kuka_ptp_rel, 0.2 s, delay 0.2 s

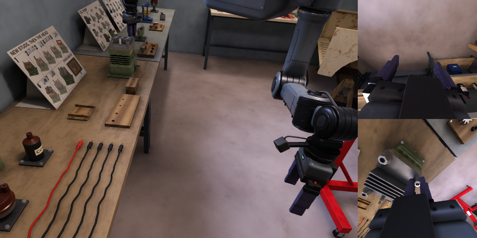R joints 95 134 -118 79 -65 1 125, -52 -738 212, 0 0 -100, -100 -2 0, 17. L joints -3 -2 30 113 20 -105 69, 361 441 192, 12 -4 -99, 87 48 9, 94. Torso joints 628. Base. Camera 880 488 673, -63 -54 -57, -69 72 8

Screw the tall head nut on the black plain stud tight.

R: PTP_REL {A1 0.00, A2 -0.17, A3 -0.02, A4 -0.13, A5 -0.15, A6 0.00, A7 0.20}
R: GRIP(27.4)
